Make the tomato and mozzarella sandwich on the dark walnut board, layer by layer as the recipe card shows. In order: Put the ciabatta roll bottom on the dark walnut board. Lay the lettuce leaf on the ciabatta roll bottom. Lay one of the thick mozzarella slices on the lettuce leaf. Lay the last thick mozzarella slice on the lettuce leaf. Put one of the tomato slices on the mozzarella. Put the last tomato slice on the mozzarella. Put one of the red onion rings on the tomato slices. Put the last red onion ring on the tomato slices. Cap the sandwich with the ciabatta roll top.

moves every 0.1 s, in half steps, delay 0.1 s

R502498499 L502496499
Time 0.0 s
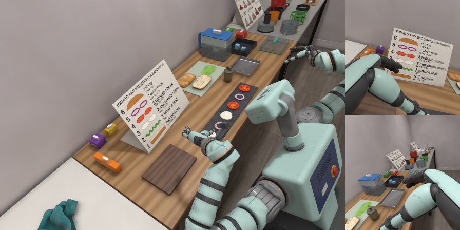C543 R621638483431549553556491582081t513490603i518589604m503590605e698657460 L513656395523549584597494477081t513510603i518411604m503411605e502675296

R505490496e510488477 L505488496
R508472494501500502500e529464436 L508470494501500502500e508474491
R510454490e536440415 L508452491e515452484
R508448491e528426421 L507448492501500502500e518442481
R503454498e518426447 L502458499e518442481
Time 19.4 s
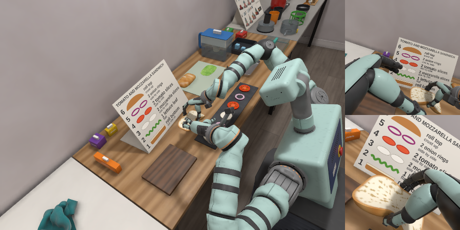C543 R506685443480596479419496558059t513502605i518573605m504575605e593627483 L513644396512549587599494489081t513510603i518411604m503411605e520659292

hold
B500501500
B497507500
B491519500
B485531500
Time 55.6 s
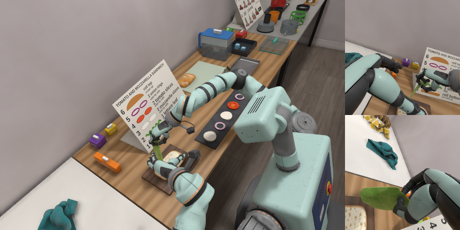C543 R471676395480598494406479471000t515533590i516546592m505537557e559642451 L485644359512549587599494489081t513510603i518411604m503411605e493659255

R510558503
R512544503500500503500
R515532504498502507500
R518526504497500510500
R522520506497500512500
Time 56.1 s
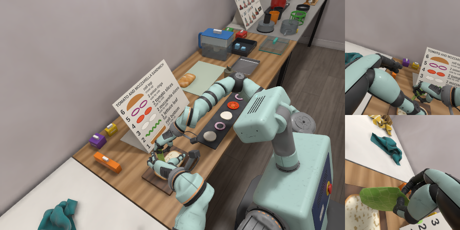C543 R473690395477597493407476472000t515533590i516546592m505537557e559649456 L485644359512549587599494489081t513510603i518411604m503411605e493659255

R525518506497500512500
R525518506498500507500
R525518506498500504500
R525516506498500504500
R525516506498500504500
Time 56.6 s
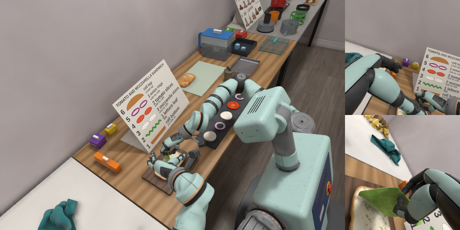C543 R479696397469595491409468473000t515533590i516546592m505537557e564655462 L485644359512549587599494489081t513510603i518411604m503411605e493659255

R523518508500500503500
R522520506
R521520504
R519520506e510514510
R519520506e509514508
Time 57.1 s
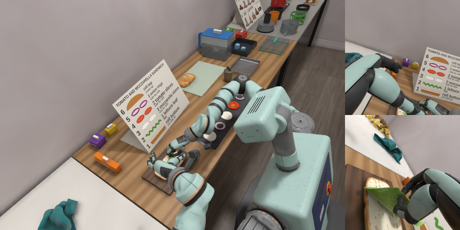C543 R485701399468594490410466473000t515533590i516546592m505537557e567660466 L485644359512549587599494489081t513510603i518411604m503411605e493659255

R518518504e508514507
R511510502e504510505
Re501504502
hold
hold
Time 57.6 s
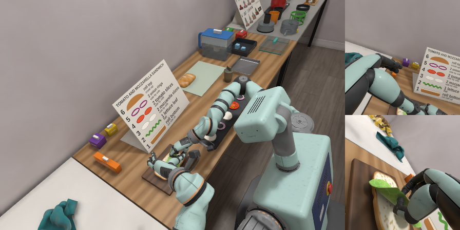C543 R487705400468594490410466473000t515533590i516546592m505537557e569663467 L485644359512549587599494489081t513510603i518411604m503411605e493659255

hold
hold
hold
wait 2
R500490497500506503500
R497486492500512503500
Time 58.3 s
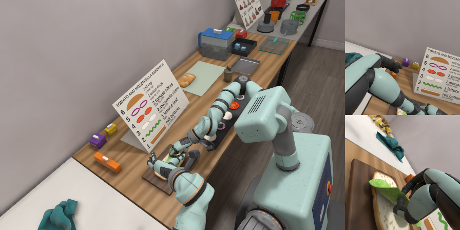C543 R487705399468594490410466473000t515533590i516546592m505537557e569663467 L485644359512549587599494489081t513510603i518411604m503411605e493659255

R493490488500518500500
R492496486500522500500
R492502489500518500500
R494506492501514502500
R499504496
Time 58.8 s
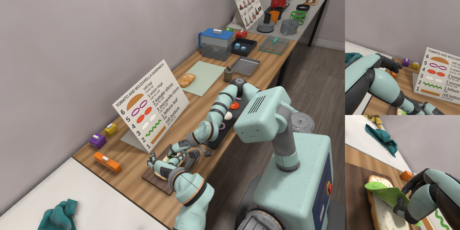C543 R484704397466594495407466487000t515533590i516546592m505537557e564663463 L485644359512549587599494489081t513510603i518411604m503411605e493659255

R503500498500502500500
hold
R503496500
hold
R503498500
R503506500501500494500t500501500i500499499m500500501
R504514502500500487500t500499500i499502499m500499503
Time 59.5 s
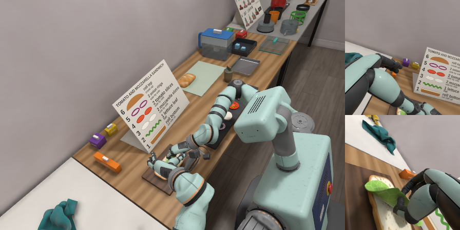C543 R484705396466594497407466490000t515533590i516546592m505537557e562664462 L485644359512549587599494489081t513510603i518411604m503411605e493658255

R504516502500500487500t500497501i499503500m500499504
R504516499500500490500i499503500m500500504
R504516499501500492500t500496500i499504500m500500502
R506516501502500493500t500497500m500500502
R508510501501500492500t500495500i499504500m500500501e496492495
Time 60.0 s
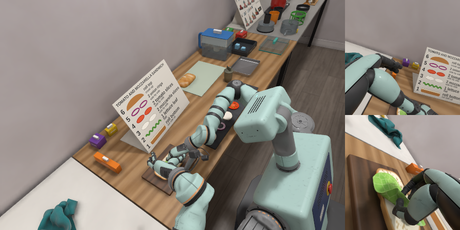C543 R485710396476597497403476490000t514530591i515549592m505536562e561664461 L485644359512549587599494489081t513510603i518411604m503411605e493658255

R508504501502500489500t500497500i500502500
R508500501502500489500t500494501i499505500
R510500500500500490500t500498500i500502500
R510500500500500493500t499493500i499507500
R508498501501500494500t500498500i500502500
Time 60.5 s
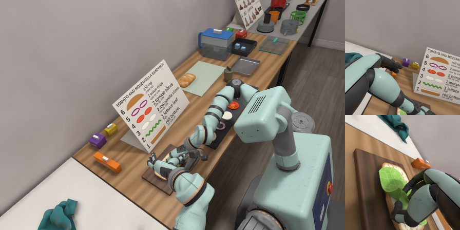C543 R487713397485599498402485490009t514524591i514555592m505536562e560661460 L485644359512549587599494489081t513510603i518411604m503411605e493658255

R508496501501500494500t499493500i499507500
R510494500501500494500t499494500
R510480500i499505500
R510462503
R519452508500498500500t500499500
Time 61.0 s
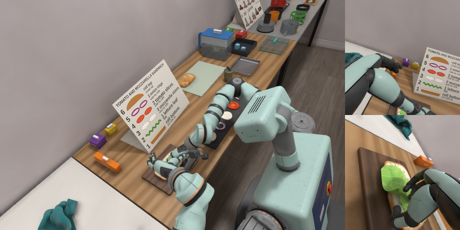C543 R489711397490599499401490490021t513516591i514562592m505536562e560658459 L485644359512549587599494489081t513510603i518411604m503411605e493658255

R533448518500492500500
R555460534500482497500
R573476548502472496500
R578484551502466496500
R576484551502464496500
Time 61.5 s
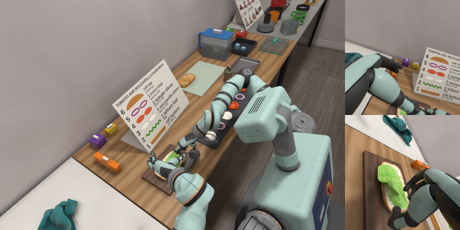C543 R500701404491600499403491477022t513515591i513564592m505536562e574652468 L485644359512549587599494489081t513510603i518411604m503411605e493658255

R573484548504464495500
R571488544502464493500
R569488546502464493500
R569486546501462494500
R572486549501462494500
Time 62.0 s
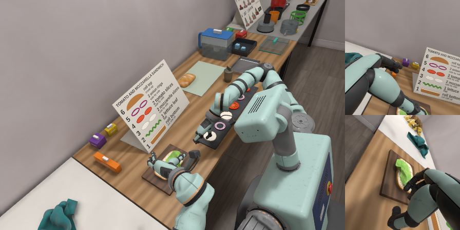C543 R519698417495600499416495446022t513515591i513564592m505536562e598653477 L485644359512549587599494489081t513510603i518411604m503411605e493659255

R573486550502464493500
R574486549502466493500
R571488544502470496500
R556490535502480496500
R539492526502488496500
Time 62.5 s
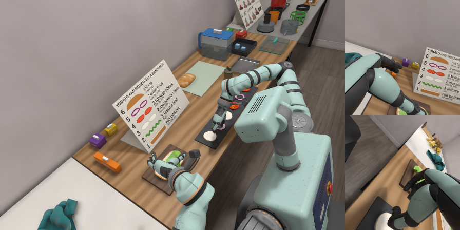C543 R539694430498600499437498422022t513515591i513564592m505536562e620654477 L485644359512549587599494489081t513510603i518411604m503411605e493659255

R520494513500492497500
hold
hold
R503498500
R503498500
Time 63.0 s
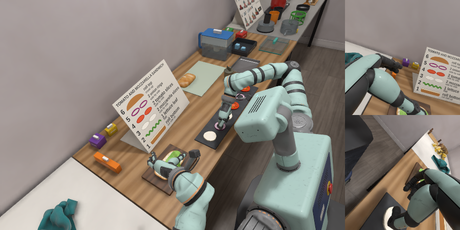C543 R544694433500600500442500418022t513515591i513564592m505536562e624654477 L485644359512549587599494489081t513510603i518411604m503411605e493658255

Rt501499503i500503504m500500503
Rt501492510i501511511m499504519
Rt501483513i503519513m499524537
Rt499477509i504521507m500546537
Rt499482503i505511502m501544523
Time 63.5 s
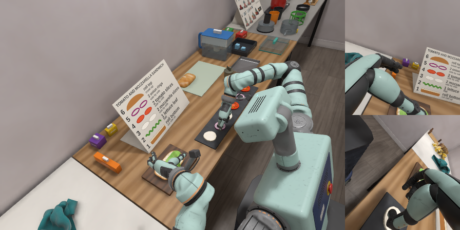C543 R544694434500600500442500418038t514508600i514576603m504540583e624654477 L485644359512549587599494489081t513510603i518411604m503411605e493658255

Ri504506499m501532506
Ri503502500m501515500
hold
Rm500503500
hold
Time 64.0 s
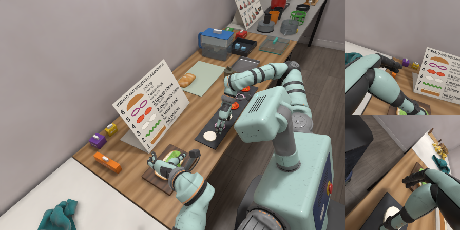C543 R544694434500600500442500418081t513490603i520590604m505588605e624654477 L485644359512549587599494489081t513510603i518411604m503411605e493658255

R500498497t500507501i500497501m500497500
R488498491500502500500t500513501i500492501m500491500
R474500485500506500500t499515501i500489501m500488500
R454504475500508500500t499512500i500488500m500488500
R436504465500512500500t500511500i500489500m500488500e422504509
R426506458501516502500t500506500i500489500m500489500e414498502
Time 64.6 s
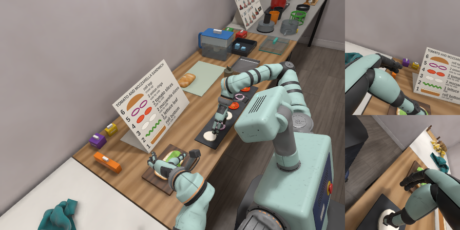C543 R538694430501600500439500420060t513505605i520578606m505578605e617655478 L485644359512549586599494489081t513510603i518411604m503411605e493658255

R419506456501518502500t500507500i500498500m500498500
R417506452501520502500t501518498i500494500m500494499
R417506452500522503500t500501500i500499500m500499500
R417506452500522503500t501509498i500492499m500492499
R417506452500522503500t500492501i500499500m500499501
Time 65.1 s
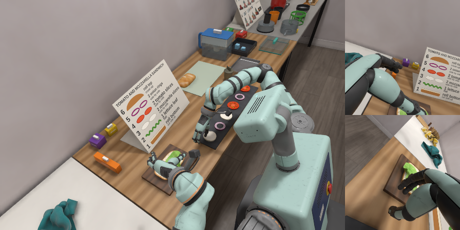C543 R515697418501600500427501432035t513520604i520567606m505567605e592654476 L485644359512549586599494489081t513510603i518411604m503411605e493659255

R418508454500522503500
R418508454501520504500
R424506459501518504500m500501500
R434504465501514502500e438498457
R451502472501510502500e454498465
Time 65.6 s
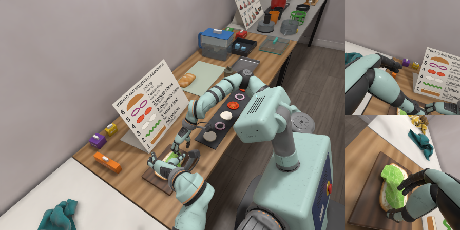C543 R492700406501600500415501447041t513513605i520566606m505566606e569654465 L485644359512549587599494489081t513510603i518411604m503411605e493659255

R468500481500506503500e469502476
R486498491
R497496500
hold
hold
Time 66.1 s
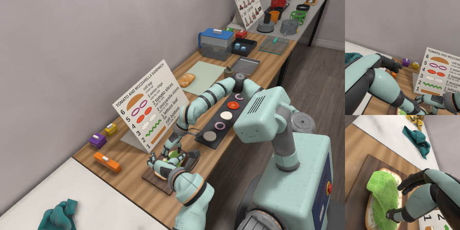C543 R484701401501600500413501451041t513512605i520566606m505566606e562653459 L485644359512549587599494489081t513510603i518411604m503411605e493658255

R503514500501500502500
R503530500
R504534499
R504530499
R503524500
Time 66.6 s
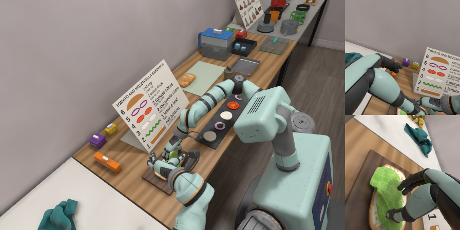C543 R484706401500600500413500451041t513512605i520566606m505566606e561656460 L485644359512549587599494489081t513510603i518411604m503411605e493659255

R503518500t500498500i500502500m500502500
R503510500
Ri500502500m500502500
Ri500502500m500502500
Rt500497500i500503500m500503500
